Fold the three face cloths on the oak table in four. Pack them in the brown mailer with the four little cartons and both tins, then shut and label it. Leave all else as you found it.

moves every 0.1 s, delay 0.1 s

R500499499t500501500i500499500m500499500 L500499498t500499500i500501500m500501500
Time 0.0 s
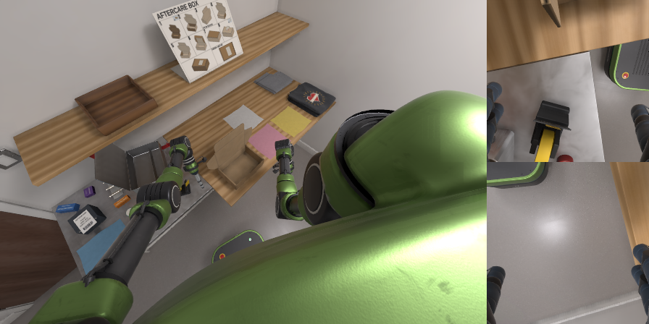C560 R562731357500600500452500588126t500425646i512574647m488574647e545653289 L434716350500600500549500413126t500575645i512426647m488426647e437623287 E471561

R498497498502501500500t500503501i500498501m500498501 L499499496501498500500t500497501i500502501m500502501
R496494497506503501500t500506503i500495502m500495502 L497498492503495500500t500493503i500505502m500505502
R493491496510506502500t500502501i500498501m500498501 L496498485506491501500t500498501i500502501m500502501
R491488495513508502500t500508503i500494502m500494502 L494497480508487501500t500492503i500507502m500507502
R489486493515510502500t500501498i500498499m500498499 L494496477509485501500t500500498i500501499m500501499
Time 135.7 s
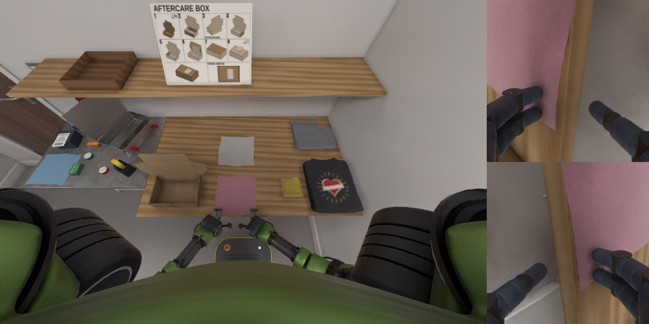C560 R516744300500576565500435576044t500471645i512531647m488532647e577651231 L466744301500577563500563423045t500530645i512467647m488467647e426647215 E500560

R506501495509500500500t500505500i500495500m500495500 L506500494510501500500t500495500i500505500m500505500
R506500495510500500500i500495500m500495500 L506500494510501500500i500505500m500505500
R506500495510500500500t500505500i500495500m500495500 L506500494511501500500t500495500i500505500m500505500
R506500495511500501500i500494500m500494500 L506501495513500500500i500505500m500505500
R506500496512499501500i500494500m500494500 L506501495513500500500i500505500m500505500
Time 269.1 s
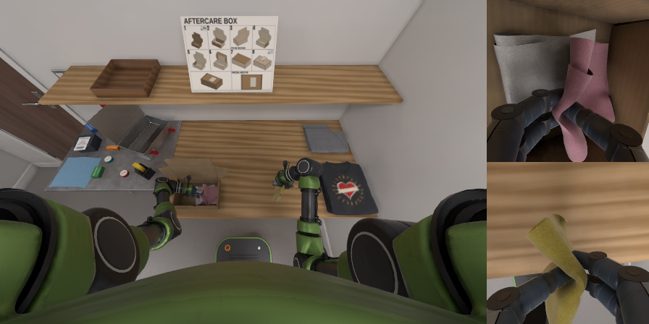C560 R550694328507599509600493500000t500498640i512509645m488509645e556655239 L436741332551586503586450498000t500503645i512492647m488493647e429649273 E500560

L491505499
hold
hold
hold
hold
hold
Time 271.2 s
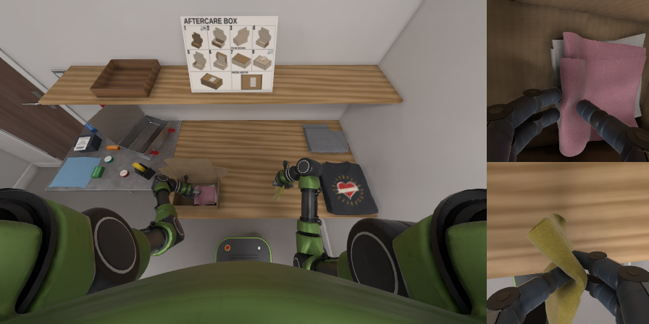C560 R550694328507599509600493500000t500498640i512509645m488509645e556655239 L426742332524597502597476499019t500519646i512483647m488483647e435652265 E500560

L498466499501499511500t500503500i500497500m500496500
L500455497501500511500t500506500i500493500m500493500
L500449494500500511500t500503500i500496500m500496500
L498449493500500512500t500506500i500493500m500493500
L497454493500499511500
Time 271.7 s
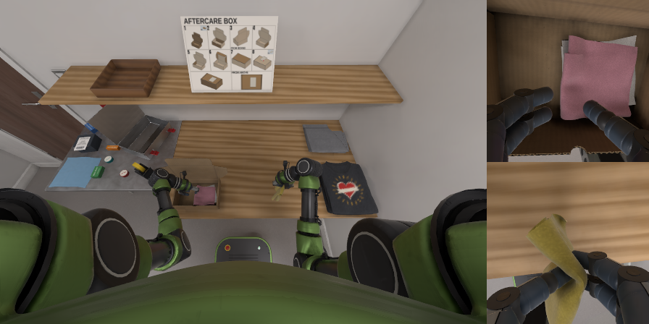C560 R550694328507599509600493500000t500498640i512509645m488509645e556655239 L424724331506600503600494499033t500525646i512476647m488476647e442655253 E500560

L497470495
L499485497
hold
hold
hold
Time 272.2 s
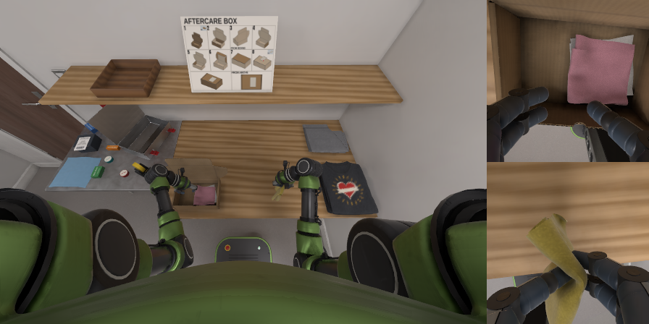C560 R550694328507599509600493500000t500498640i512509645m488509645e556655239 L424716330500600503600500500040t500529646i512472647m488472647e444655250 E500560

hold
L500499499500500501500 B500504500
B500510500
B500519500
B500527500
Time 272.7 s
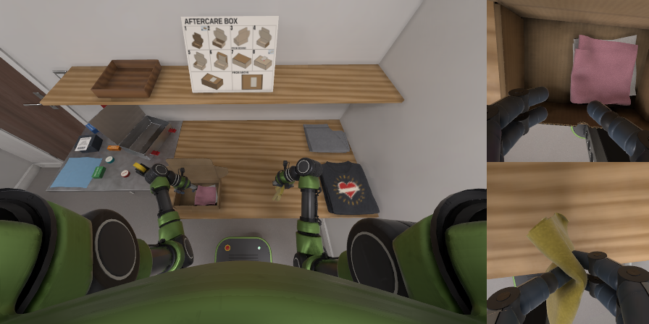C560 R549694328506599509600494500000t500498640i512509645m488509645e553655239 L423716330499600503600501500040t500529646i512472647m488472647e442655250 E500560

B500534500
L496501499500500499500 B500540500
B500547500
B500552500
B500556500
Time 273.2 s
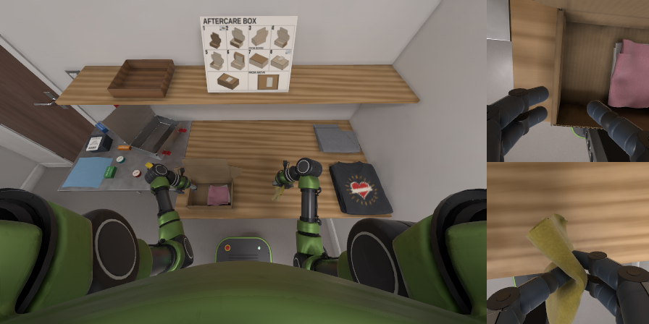C560 R550694328507599509600493500000t500498640i512509645m488509645e558655239 L423716330500600503600500500040t500529646i512472647m488472647e446655250 E500560

B500560500
B501563499
B501565499
B500566500
B500566500
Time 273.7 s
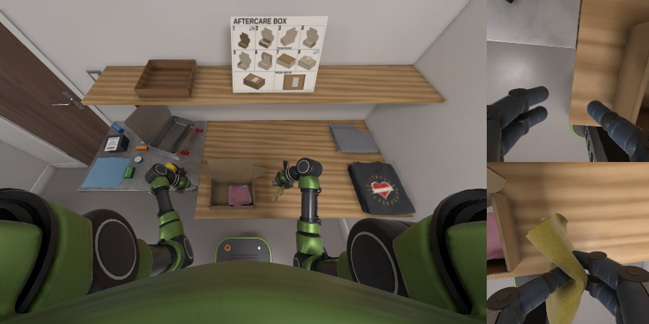C560 R550694328507599509600493500000t500498640i512509645m488509645e559655239 L424716330500600503600500500040t500529646i512472647m488472647e447655250 E500560

B500565500
B500563500
B500560500
B500556500
B500552500
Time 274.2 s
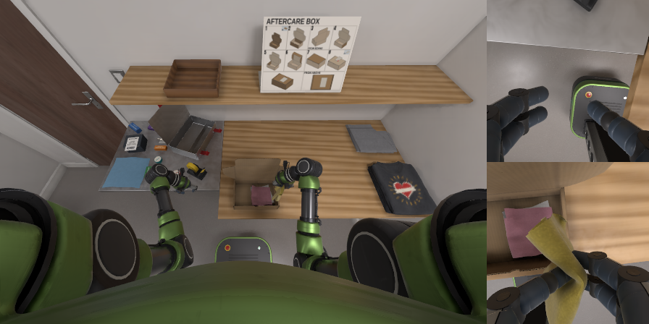C560 R551694328507599509600493500000t500498640i512509645m488509645e559655239 L424716330500600503600500500040t500529646i512472647m488472647e448655251 E500560

B500546500
B500540500
B500534500
B500527500
B500519500
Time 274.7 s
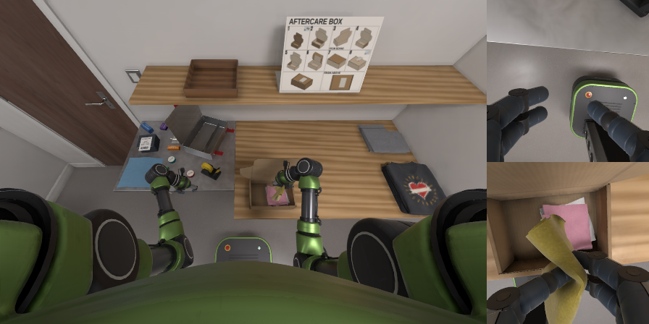C560 R551694328507599509600493500000t500498640i512509645m488509645e557655239 L424716330500600503600500500040t500529646i512472647m488472647e445655250 E500560

B500511500
hold
hold
B500500500
hold
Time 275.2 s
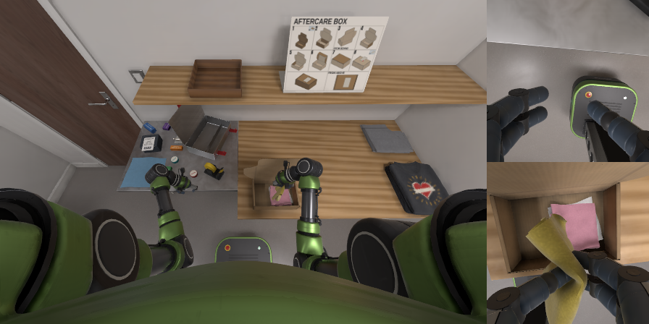C560 R551694328507599509600493500000t500498640i512509645m488509645e556655239 L424716330500600503600500500040t500529646i512472647m488472647e444655250 E500560

hold
hold
hold
hold
hold
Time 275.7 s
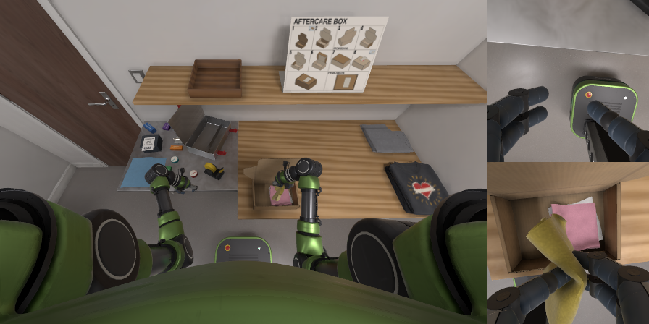C560 R551694328507599509600493500000t500498640i512509645m488509645e556655239 L424716330500600503600500500040t500529646i512472647m488472647e444655250 E500560

hold
R490500499
R478500500499500500500
R465501501
R457502502499500500500
